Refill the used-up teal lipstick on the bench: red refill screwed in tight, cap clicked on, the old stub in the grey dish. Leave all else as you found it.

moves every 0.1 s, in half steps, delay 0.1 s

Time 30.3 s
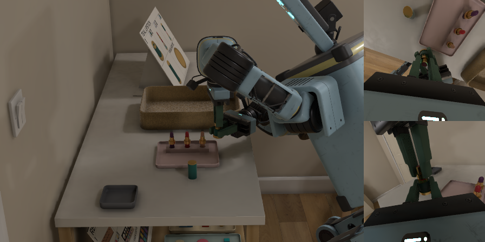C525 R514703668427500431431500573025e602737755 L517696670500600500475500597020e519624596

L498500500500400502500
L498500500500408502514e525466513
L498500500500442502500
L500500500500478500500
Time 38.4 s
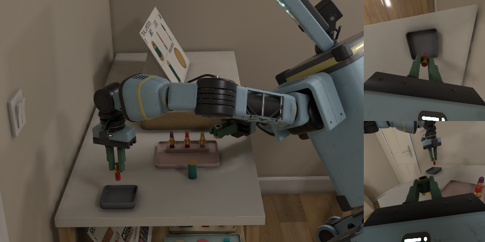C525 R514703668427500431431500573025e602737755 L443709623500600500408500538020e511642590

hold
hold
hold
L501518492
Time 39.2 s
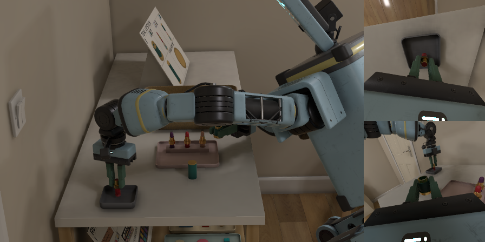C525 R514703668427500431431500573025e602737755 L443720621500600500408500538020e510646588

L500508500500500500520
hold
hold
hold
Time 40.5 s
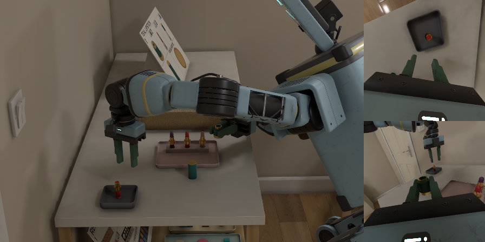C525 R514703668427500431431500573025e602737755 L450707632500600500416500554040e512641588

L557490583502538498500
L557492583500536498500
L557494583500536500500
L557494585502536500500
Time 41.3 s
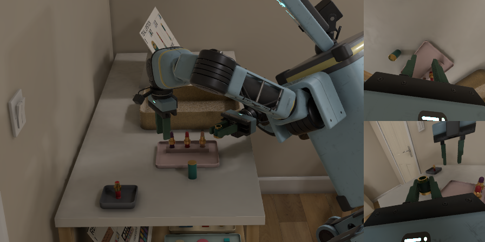C525 R514703668427500431431500573025e602737755 L477703670500600499460501592040e510630603

L557496583502536500500
L555502581500536500500e486496557
L552508576502534498500e474520549
L538520555502528498500e472530533
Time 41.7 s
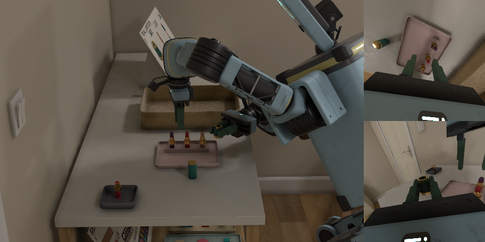C525 R514703668427500431431500573025e602737755 L489703688500600499487501599040e508626616

L524528533502520500500e481522524
L512520515502512500500e490512513
hold
hold
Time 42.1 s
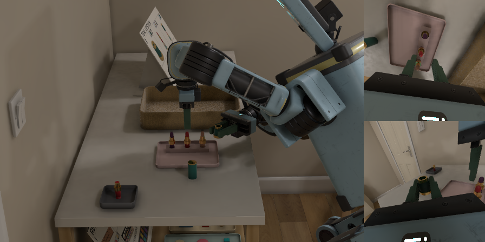C525 R514703668427500431431500573025e602737755 L494707695500600500500500600040e504631622

hold
hold
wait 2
L499516490500500500497
L498534482
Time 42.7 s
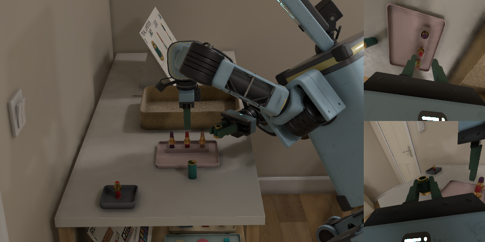C525 R514703668427500431431500573025e602737755 L493707695500600500500500600040e504631622

L500550484
L499554494
L500546500
L502534500
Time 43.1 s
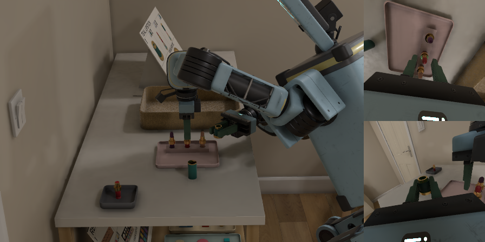C525 R514703668427500431431500573025e602737755 L493717692500600500500500600037e502634621

L502518500
hold
hold
L500500500500500500463
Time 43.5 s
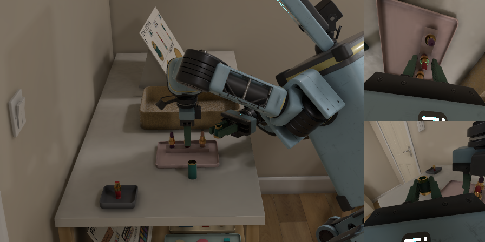C525 R514703668427500431431500573025e602737755 L493721692500600500500500600037e501636623

hold
hold
hold
hold
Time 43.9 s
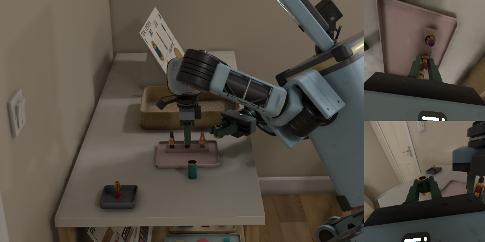C525 R514703668427500431431500573025e602737755 L493721692500600500500500600020e501636623

hold
L500478500
L500452500500496500500
L500432498500484500500e516478482
L507422493498470500500e520472480
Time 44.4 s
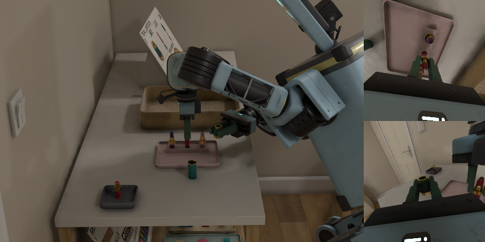C525 R514703668427500431431500573025e602737755 L493716692500600500499500600020e503634621

L516418486498464500500e525468475
L525422479500464500500
L536432468500464500500
L545442459500464500500
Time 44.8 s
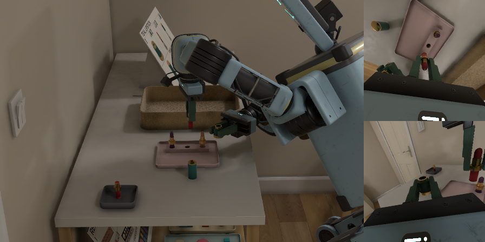C525 R514703668427500431431500573025e602737755 L498697688500600501471499596020e508627615

L552452453498464498500
L556458450498464498500
L556466448498464500500e531496443
L554476450500466500500
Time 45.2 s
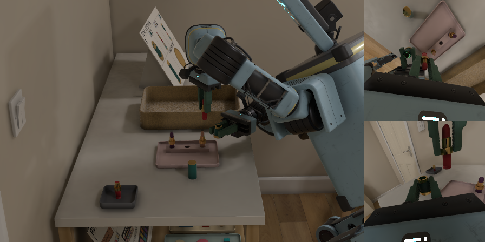C525 R514703668427500431431500573025e602737755 L509687678500600500446499584020e516622604

L540496462500472500500
L527516475498478498500
L513516489498488498500
hold
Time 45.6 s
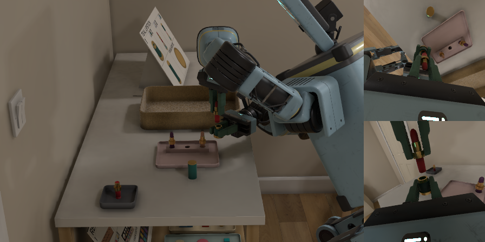C525 R514703668427500431431500573025e602737755 L517687671500600500431500572020e520623595

L500500500
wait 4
L502502500
L502504500
L502506500
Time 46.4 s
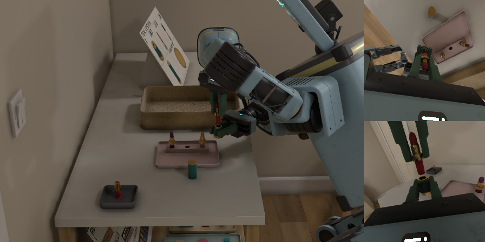C525 R514703668427500431431500573025e602737755 L518688671500600500431500572020e520624595

L502510500
L500512500
L500510500
L500510500
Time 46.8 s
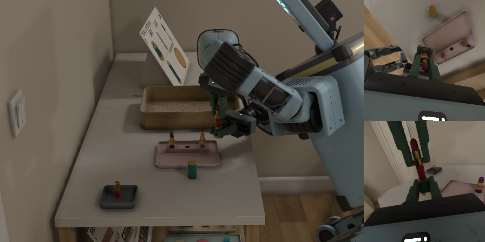C525 R514703668427500431431500573025e602737755 L518690671500600500431500572020e520624595

L500512500
L500512500
L500510500
L500510500
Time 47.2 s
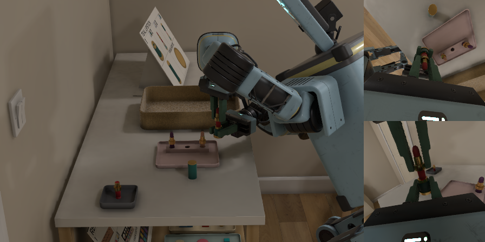C525 R514703668427500431431500573025e602737755 L518692671500600500430500572020e519624595

L500510500
L500510500
L500512500
L502512500
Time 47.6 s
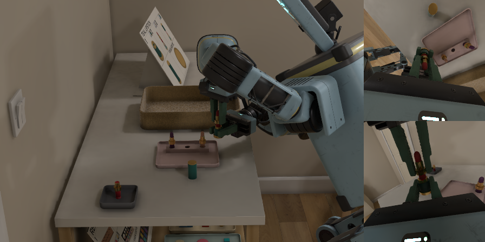C525 R514703668427500431431500573025e602737755 L518694671500600500431500572020e519625596

L502510500
L500510500
L500510500
R500498500 L500498500
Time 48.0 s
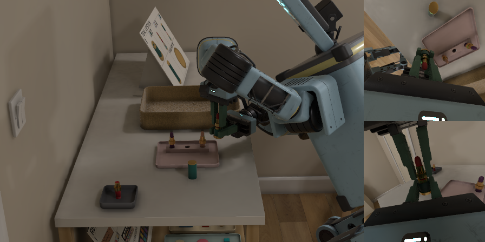C525 R514703668427500431431500573025e602737755 L518697671500600500431500572020e518625596

hold
hold
hold
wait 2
L500500500500544500500
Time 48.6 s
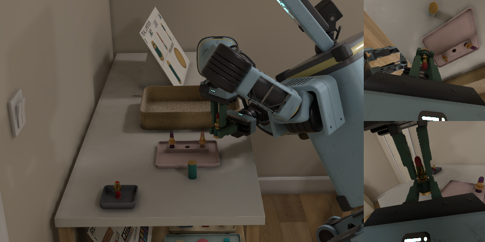C525 R514703668427500431431500573025e602737755 L518696671500600500431500572020e518625596

L500500500500588500500
L500502500500604500500
L500502500500604500500e480530496
L500500500500606498500
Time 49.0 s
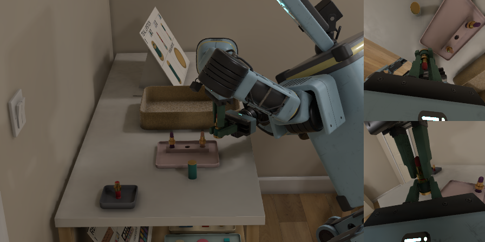C525 R514703668427500431431500573025e602737755 L518696671500600500476500597020e516628595

L498500500500606498500
L500500502502604500500
L500500502502604500500
L500500502500606500500e486522500
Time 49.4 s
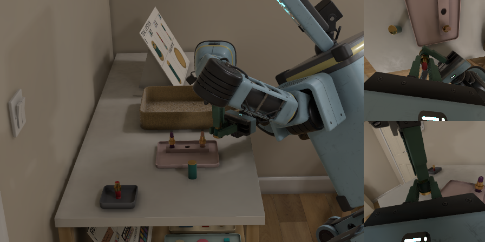C525 R514703669427500432432501573025e602737755 L518696671500600500553500585020e513634594

L500500502500606500500
L500502502502606498500
L502502502502606498500
L502500502502606498500
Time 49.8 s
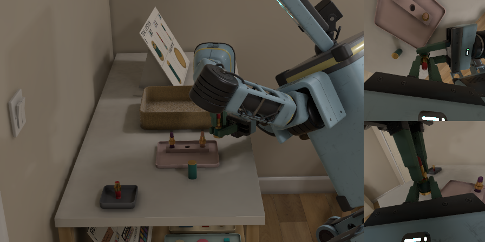C525 R514703669427500432432500573025e603737755 L518696671500600500598500522020e510638594

L502500502500606500500e490516501
L502502502502604500500
L502502502502606498500
L502500502500606498500
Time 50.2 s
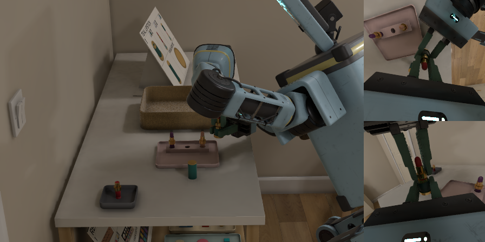C525 R514703669427500431431500573025e603737756 L518697670499600500583500445020e509641594

L502500502500606498500
R498500498 L502500502500606498500e490518501
L502502502502606498500
L502502502502604498500
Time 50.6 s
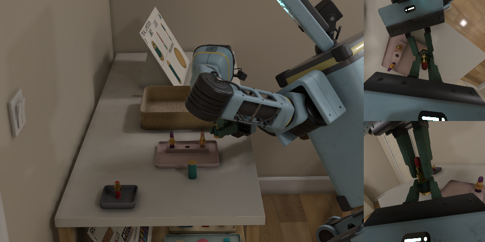C525 R514703668427500431431500573025e603737755 L517696671499600499518499402020e507644595

L502500500500604498500
L504500500500606498500
L502502500500606498500
L502502500500606498500e494514503
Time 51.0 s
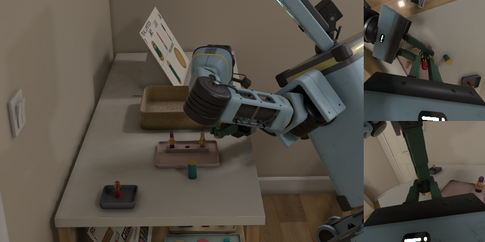C525 R514703668427500431431500573025e602737755 L517697671499600500443499418020e506646595

L502500500502598498514
L502500500500562498500
L502500500500522500500
hold
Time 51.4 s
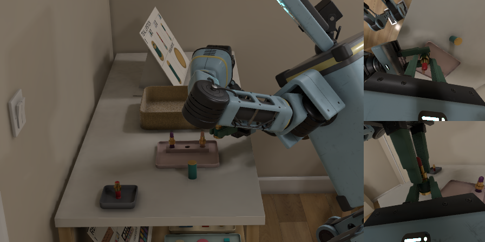C525 R514703668427500431431500573025e602737755 L518697671500600500404500471034e505648595

hold
hold
L500500500500456500500
L500500500500412500500
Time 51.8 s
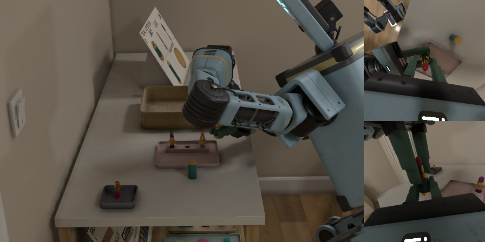C525 R514703668427500431431500573025e602737755 L518697671500600500405500468034e505648595

L500498500500396500500e502496500
L500498500500394500500
L500500500500394500500
L500500500500394500500
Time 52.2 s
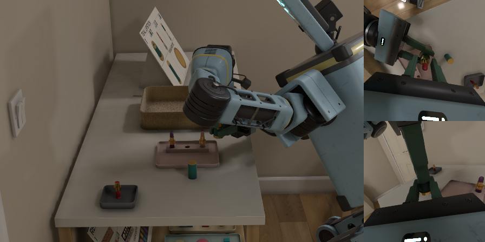C525 R514703668427500431431500573025e602737755 L518697671500600500455500411034e506646595

L500500500500394500500
L500500500500394500500e504492500
L500500500500394500500
L500500500500396500500
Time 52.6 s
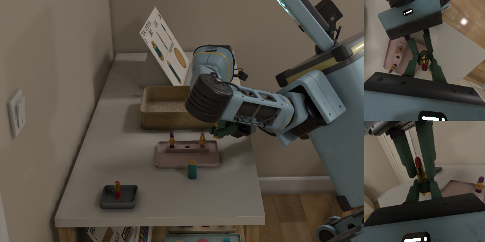C525 R514703668427500431431500573025e602737755 L518697671500600500533500406034e507644595

L500498500500396500500
L500498500500396500500e506490501
L500500500498394500500
L500500500498394500500
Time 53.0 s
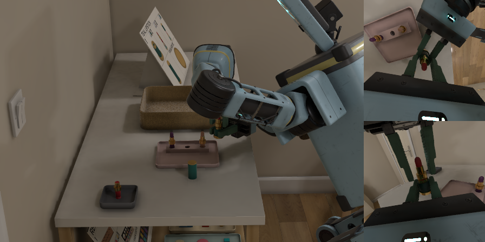C525 R514703668427500431431500573025e602737755 L518696671500600500590500457034e509641594

L500498500500394502500
L500498500500396502500e506488499
L500500500500396500500
L500500500500394500500
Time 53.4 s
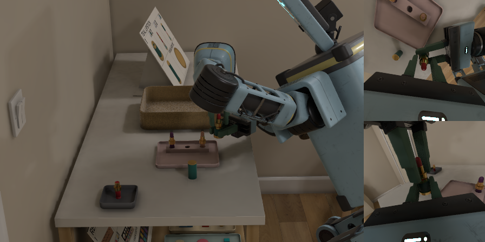C525 R514703668427500431431500573025e602737755 L518696671500600500594500535034e510637594

L500500500500394500500
L500500500500402500500e510486501
L500500500500440500500
L500500500500478500500
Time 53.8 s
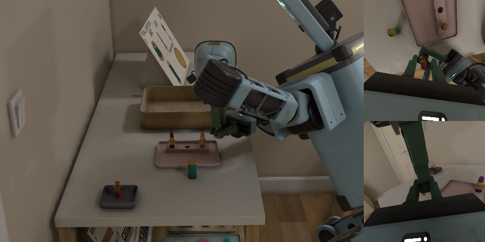C525 R514703668427500431431500573025e602737755 L518696671500600500546499589034e513634594

hold
L500500500498502500466
hold
L500500500500500500500
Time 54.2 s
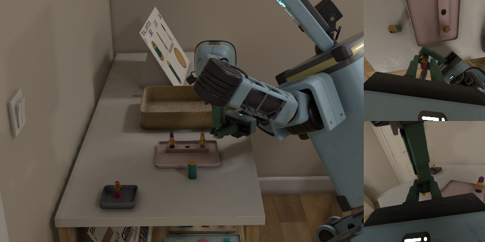C525 R514703668427500431431500573025e602737755 L518696671500600500543500590022e513633595

hold
L500500500502508500500
L500500500502544500500
L500500500500584500500
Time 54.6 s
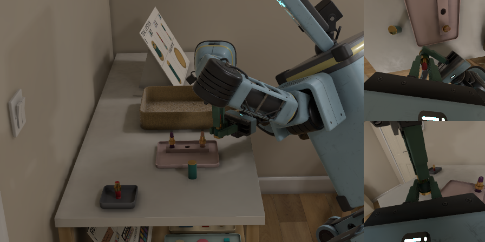C525 R514703668427500431431500573025e602737755 L518696671500600500549500587020e513634595

L500500502500602500500
L500500502502604498500e486524498
L500500502502604498500
L500500500502606498500
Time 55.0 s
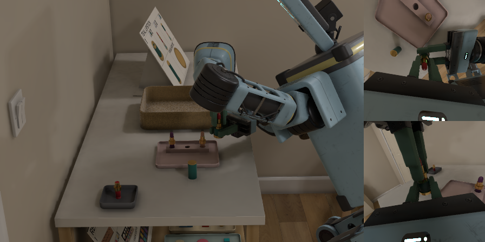C525 R514703668427500431431500573025e602737755 L518696671500600500595500531020e511637595

L502500500502606500500
L502500502502606500500e492518499
L500500502500604498500
L500500502500604498500
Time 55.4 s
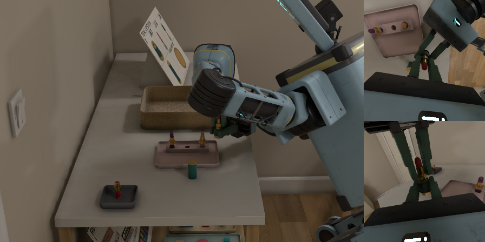C525 R514703668427500431431500573025e603737755 L518696671500600500588500453020e509640595

L500500500502606498500
L502500500502606498500e492518499
L500500500502606500500
L500500502502604500500
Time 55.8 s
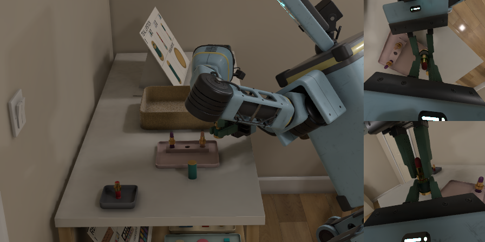C525 R514703668427500431431500573025e602737755 L518696670500600500528500404020e507643595

L500500502502604500500
L502500502502606498500e494516503
L502500502502606498500
L500500502502604498500
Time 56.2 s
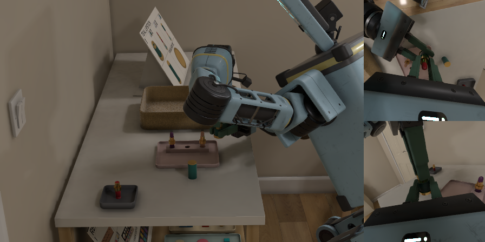C525 R514703668427500431431500573025e602737756 L518696671500600499451499413020e506646595

L500500502502604498500
L502500500502596500514
L502498500502560500500
hold
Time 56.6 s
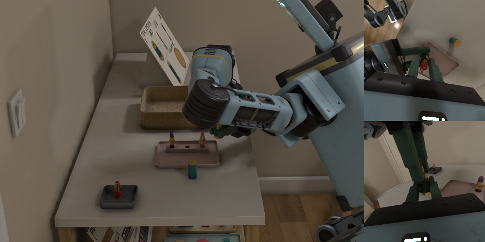C525 R514703668427500431431500573025e602737755 L518696671500600500407500462024e506647595

hold
hold
hold
L500500500500456500500e500500502
L500500500500412500500
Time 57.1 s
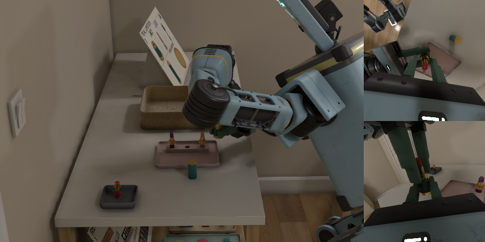C525 R514703668427500431431500573025e602737755 L518696671500600500406500467034e506647595

L500500500500396500500
L500500500500396500500e504492500
L500500500500394500500
L500500500500394500500
